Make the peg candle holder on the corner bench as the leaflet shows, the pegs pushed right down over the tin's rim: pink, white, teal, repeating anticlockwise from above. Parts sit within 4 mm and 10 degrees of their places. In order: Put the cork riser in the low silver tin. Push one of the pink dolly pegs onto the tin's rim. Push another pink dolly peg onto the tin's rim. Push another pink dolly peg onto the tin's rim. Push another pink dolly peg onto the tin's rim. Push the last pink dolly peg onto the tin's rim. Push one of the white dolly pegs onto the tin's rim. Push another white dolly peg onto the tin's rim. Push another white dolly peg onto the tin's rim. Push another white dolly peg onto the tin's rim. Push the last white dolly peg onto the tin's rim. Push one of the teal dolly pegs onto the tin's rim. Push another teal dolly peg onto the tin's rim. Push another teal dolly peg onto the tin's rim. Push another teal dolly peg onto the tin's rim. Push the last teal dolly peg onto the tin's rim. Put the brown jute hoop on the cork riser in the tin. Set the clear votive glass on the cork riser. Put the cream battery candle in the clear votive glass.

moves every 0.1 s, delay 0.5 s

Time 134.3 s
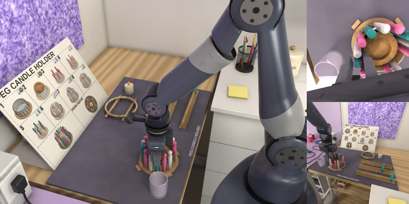C536 R501675409500600500507500600024e550547397

R506486525500516500500
R508495534500518500500
R508499538500518500500
R509500538501518500500
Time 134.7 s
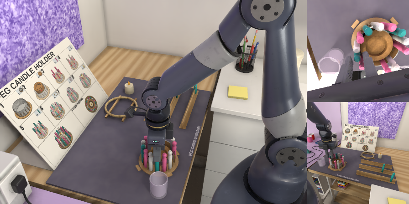C536 R502666411500600500514500599024e557545396

R509500538501519499500
R509499538500519500500
R509499539500518500500
R509499539501518500500
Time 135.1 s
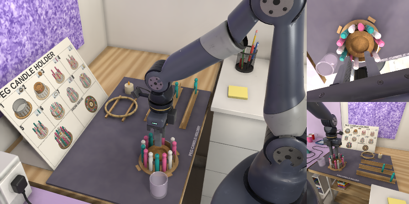C536 R504663424500600500536501593030e560544399

R509500538501518500500
R509500538500518500500
R508500538500519500500
R508500537501518500500
